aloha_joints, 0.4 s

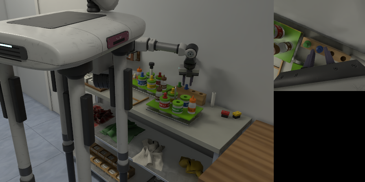R joints -17 101 91 100 94 90 77, 720 -266 104, 24 8 -97, 33 -94 0, 30. Torso joints 602. Base. Camera -710 -616 709, 82 39 -42, 44 -90 2
[-0.294, 1.763, 1.585, 1.749, 1.633, 1.579, 1.349, 0.27, 0.602, 0.000, 0.000, 0.000]

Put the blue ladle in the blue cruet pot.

[-0.294, 1.750, 1.602, 1.757, 1.650, 1.564, 1.340, 0.00, 0.602, 0.000, 0.000, 0.000]
